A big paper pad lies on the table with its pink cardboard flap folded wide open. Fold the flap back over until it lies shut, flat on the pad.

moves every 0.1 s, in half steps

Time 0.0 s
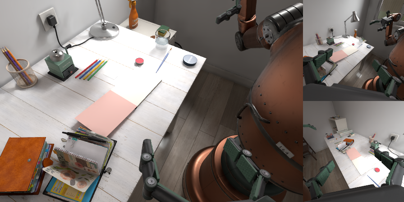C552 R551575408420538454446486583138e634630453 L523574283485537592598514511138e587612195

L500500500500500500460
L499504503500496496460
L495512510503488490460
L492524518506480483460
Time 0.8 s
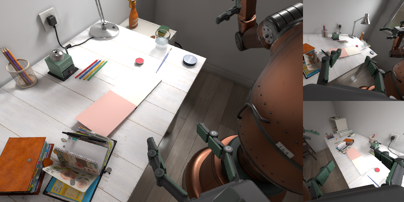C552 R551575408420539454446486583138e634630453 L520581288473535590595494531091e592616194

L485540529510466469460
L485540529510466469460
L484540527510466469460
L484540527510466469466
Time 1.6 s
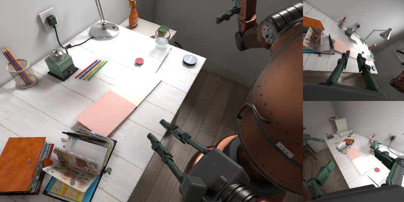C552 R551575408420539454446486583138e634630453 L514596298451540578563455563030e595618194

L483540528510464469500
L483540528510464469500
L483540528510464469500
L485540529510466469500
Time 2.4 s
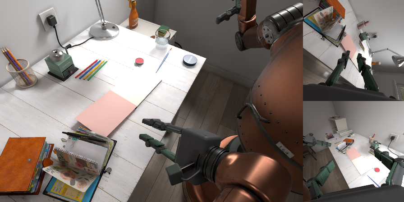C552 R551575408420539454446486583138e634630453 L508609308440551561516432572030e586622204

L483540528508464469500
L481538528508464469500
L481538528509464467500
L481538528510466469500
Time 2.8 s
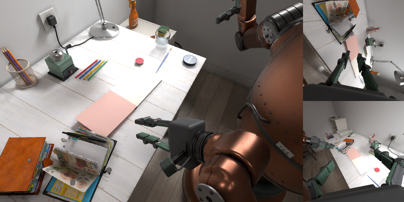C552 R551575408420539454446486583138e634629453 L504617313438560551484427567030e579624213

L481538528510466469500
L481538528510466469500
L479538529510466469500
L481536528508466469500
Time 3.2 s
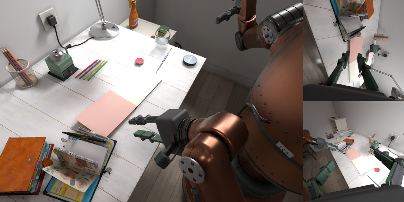C552 R551575408420539454446486583138e634629453 L500624318441569542458429556030e574626224

L480534527507468472500
L479534529505476479500
L474540533504486488500
L473538531
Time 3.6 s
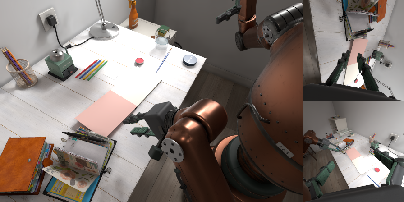C552 R551575408420539454446486583138e634629453 L497629323444574537443433548030e570627233

L479530525
L486516514
hold
hold
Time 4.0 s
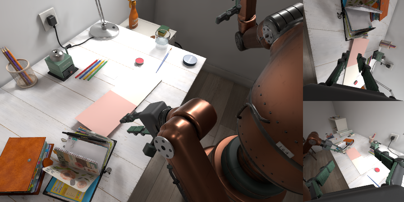C552 R551575408420538454446486583138e634630453 L494633326444574537442433547030e570628236

hold
L486516507
L472532517
L458554526
L457564529500502500500
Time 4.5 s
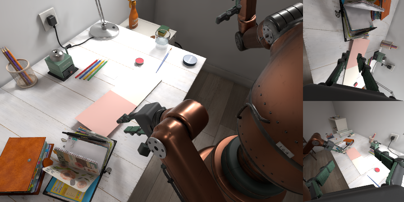C552 R551575408420538454446486583138e634630453 L490638328444574537442433547030e569628239

L461564527
L466558523
L472546521
L475536518
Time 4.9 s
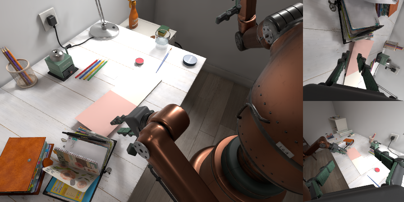C552 R551575408420539454446486583138e634630453 L483648333445575538442434548030e570630243

L478522515
L480512514
L483504513
L489500510
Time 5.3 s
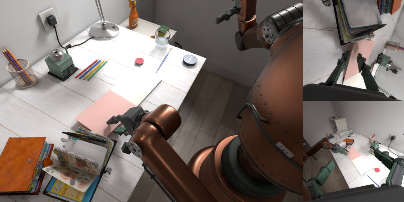C552 R551575408420539454446486583138e634630453 L479652335445574538443433548030e569630246

L494494507498502501500
L498490505497504503500
L500486504495506504500
L501484504495508504500
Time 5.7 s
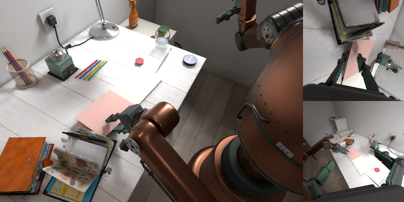C552 R551575408420538454446486583138e634630453 L478650336445574538444433550030e568628247

L503480503493508505500
L503478503493510505500
L504476505492512507500
L505474507490514508500
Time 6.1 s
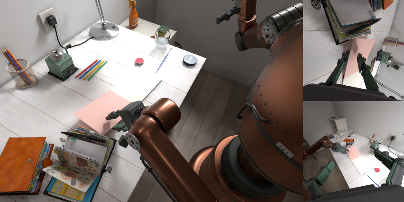C552 R551575408420538454446486583138e634630453 L479647337445574538449434556030e566626246

L507470508486518509500
L510464511483522513500
L514460516480528514500
L517458522478530515500
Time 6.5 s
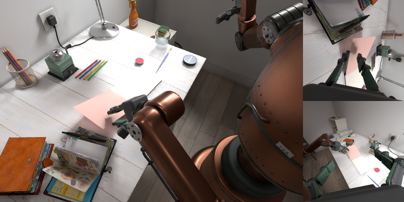C552 R551575408420538454446486583138e634630453 L480641339444574537461437567030e563621245

L518458525476532515500
L518460525477532517500
L517466523478530515500
L515474518483524513500
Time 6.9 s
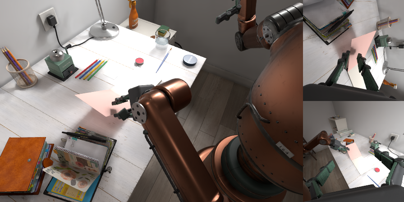C552 R551575408420538454446486583138e634630453 L483635343444574537481445581030e558614246

L511484513489516506500
hold
L501496502
hold
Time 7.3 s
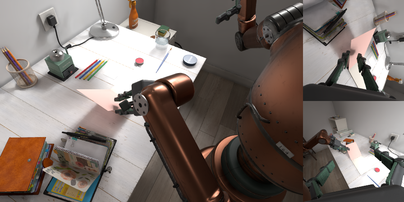C552 R551575408420538454446486583138e634630453 L485633345445575537488449585030e557612246

hold
hold
L505492509494510507500
L511484519487520511500
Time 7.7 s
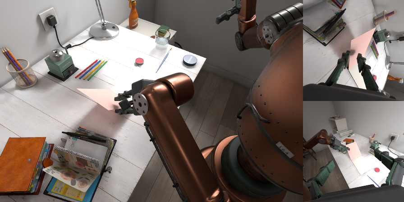C552 R551575408420539454446486583138e634630453 L485632346445574538492450586030e557612246

L517476530480528516500
L521476535476532515500
L523478538477534517500
L523482538477534517500
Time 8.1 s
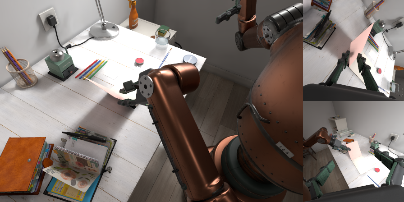C552 R551575408420538454446486583138e634630453 L488628351445574538510461592030e554606248

L523486538477534517500
L523488538477534517500
L524492536477534517500
L523494534477536517500
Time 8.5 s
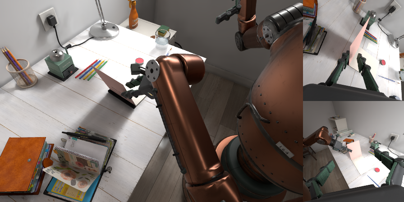C552 R551575408420538454446486583138e634630453 L492627359445574538535479591030e551600251

L524494531477534517500
L526494531477534517500
L526494531477534517500
L526498531477534517500
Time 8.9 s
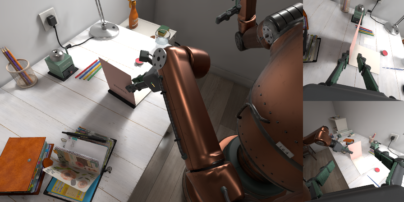C552 R551575408420538454446486583138e634630453 L496626363445574539552494585030e549595254

L525500533477534517500
L525504533475534518500
L525506533475534518500
L523508534475534518500
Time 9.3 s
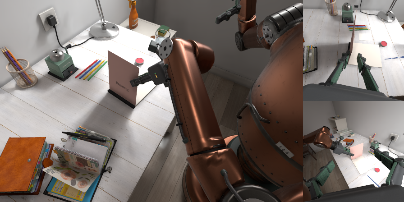C552 R551575408420538454446486583138e634630453 L500626370445574539570515570030e548590258

L523508534477534517500
L523508534477534517500
L523510534477534517500
L523512532477534517500
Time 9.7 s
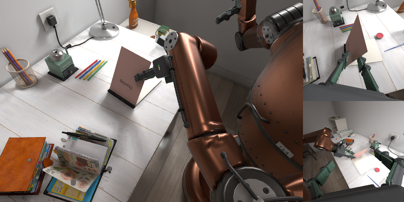C552 R551575408420538454446486583138e634630453 L504628376445574539580532551030e547585263

L525516533477534517500
L528520535477534517500
L530526534475534518500
L527528533475534518500
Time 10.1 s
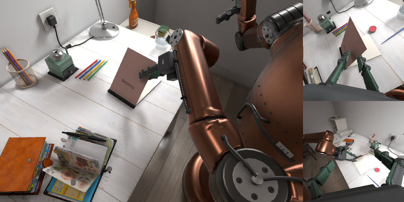C552 R551575408420538454446486583138e634630453 L508631382446574539584545532030e546582269

L526530531477534517500
L526532529477534517500
L525536527477534519500
L524538525477534519500
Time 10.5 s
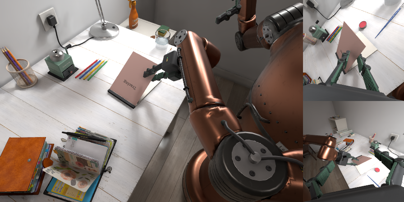C552 R551575408420539454446486583138e634630453 L513638388446574539581558504030e547580274

L523542521477532517500
L520544520477532517500
L519542516478530517500
L515540512480528514500
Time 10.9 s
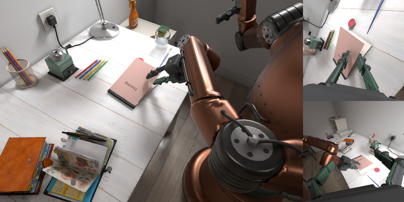C552 R551575408420539454446486583138e634630453 L516646391445574539574565480030e548579280

L514534508483524513500
L510528503485520510500
L510522498
L511514496
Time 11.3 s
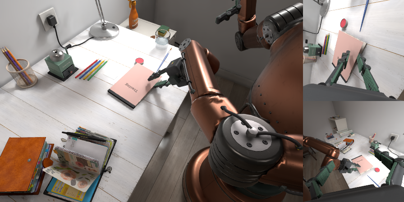C552 R551575408420539454446486583138e634630453 L517650392445574539567566468030e548578282

L514508491500502500500
L515500488
L516488486
L517480487
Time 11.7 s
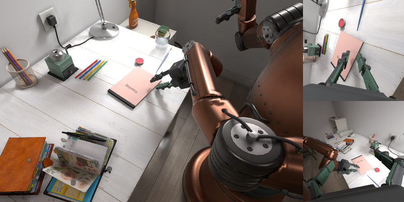C552 R551575408420538454446486583138e634630453 L520650390446574539567566467030e548578281

L512480491
hold
hold
hold
L509476490505494496540
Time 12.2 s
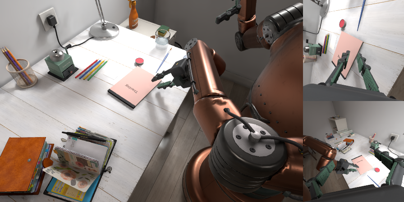C552 R551575408420538454446486583138e634630453 L521648389446574539567566467030e547577280

L516452479510486492540
L519430465515478488540
L519422453519472487540e490486450
L515418441520472486540e492488437
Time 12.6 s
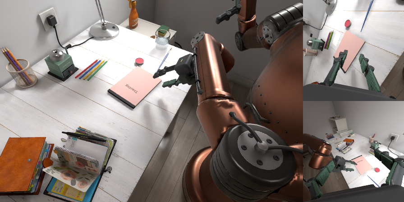C552 R551575408420538454446486583138e634630453 L524638385446574539574564480051e546574274

L508418431520472484540
L499422422520472484540
L495428419518472485540
L490440422517476487540
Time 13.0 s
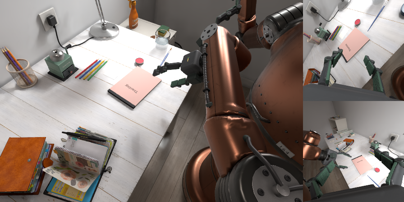C552 R551575408420538454446486583138e634630453 L526626374446574539580560498083e545572260

L490450431514480491540
L492470454509488495540
L496484478503494497533
hold
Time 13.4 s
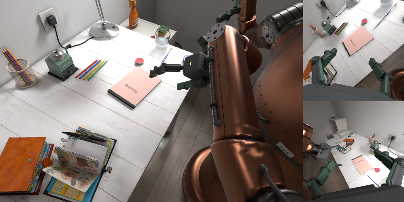C552 R551575408420538454446486583138e634630453 L524618363446574540583555511123e546571251

hold
hold
hold
hold
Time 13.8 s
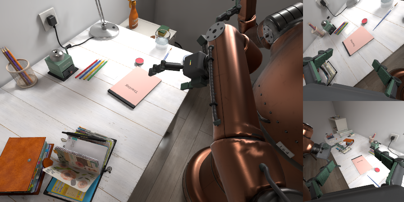C552 R551575408420538454446486583138e634630453 L524618363446574539583555511138e546571251

hold
hold
hold
hold
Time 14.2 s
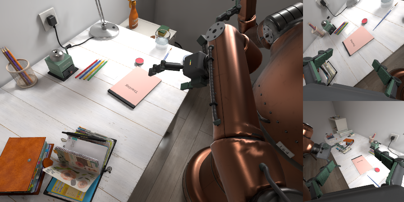C552 R551575408420538454446486583138e634630453 L524618363446574539583555511138e546571251

hold
hold
hold
hold
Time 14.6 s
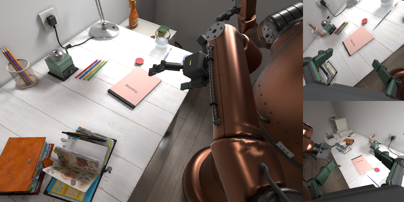C552 R551575408420538454446486583138e634630453 L524618363446574539583555511138e546571251

done
